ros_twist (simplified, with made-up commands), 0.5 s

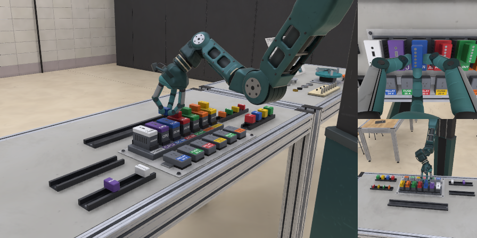R 518 253 921, 20 13 -97, 9 -99 -12, 14, tips 0 -18 151, 15 8 152, -10 6 149. Base. Camera -532 512 1245, 91 -26 -31, -27 -96 2

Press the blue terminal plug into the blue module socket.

twist: {linear: {x: 0.005, y: -0.006, z: -0.006}, angular: {x: 0.00, y: 0.00, z: 0.00}}
gripper: {position: 0.012}
thumb: {thumb_x: 0.000, thumb_y: -0.003, thumb_z: 0.001}
index: {index_x: 0.002, index_y: 0.000, index_z: 0.002}
middle: {middle_x: -0.003, middle_y: 0.002, middle_z: 0.003}
cmd_vel: {linear: {x: 0.000, y: 0.000}, angular: {z: 0.000}}
